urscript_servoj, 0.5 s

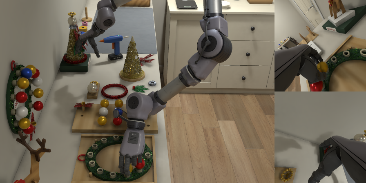R joints 54 -23 7 136 33 -134, 615 95 164, 0 0 -100, 100 0 0, 96, tips 15 -12 123, 26 105 124, 5 106 125, -16 106 122, -40 102 103. L joints -29 37 69 -2 -52 116, 141 666 61, 0 0 -100, 17 -99 0, 33, tips 14 -23 124, 23 -72 125, 5 -71 125, -12 -43 56, -28 -40 51. Torso joints 788. Base. Camera -259 1549 935, 33 -80 -51, -92 -39 1
servoj([0.9389, -0.4088, 0.1215, 2.3717, 0.5791, -2.3353]) # right
rq_move(0) # right
set_thumb([0.015, -0.012, 0.123]) # right
set_index([0.026, 0.105, 0.124]) # right
set_middle([0.005, 0.106, 0.125]) # right
set_ring([-0.016, 0.106, 0.122]) # right
set_little([-0.040, 0.102, 0.103]) # right
servoj([-0.4990, 0.6414, 1.2031, -0.0306, -0.9060, 2.0236]) # left
rq_move(167) # left
set_thumb([0.014, -0.023, 0.124]) # left
set_index([0.023, -0.072, 0.125]) # left
set_middle([0.005, -0.071, 0.125]) # left
set_ring([-0.012, -0.043, 0.056]) # left
set_little([-0.028, -0.040, 0.051]) # left
set_torso([0.788])
set_base([0.000, 0.000, 0.0000])

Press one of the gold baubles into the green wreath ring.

servoj([0.9412, -0.4082, 0.1178, 2.3709, 0.5778, -2.3337]) # right
servoj([-0.5879, 0.7025, 1.3813, 0.0155, -1.0093, 2.0620]) # left
rq_move(152) # left
set_thumb([0.014, -0.019, 0.124]) # left
set_index([0.023, -0.076, 0.125]) # left
set_middle([0.005, -0.074, 0.125]) # left
set_ring([-0.012, -0.042, 0.057]) # left
set_little([-0.028, -0.039, 0.052]) # left
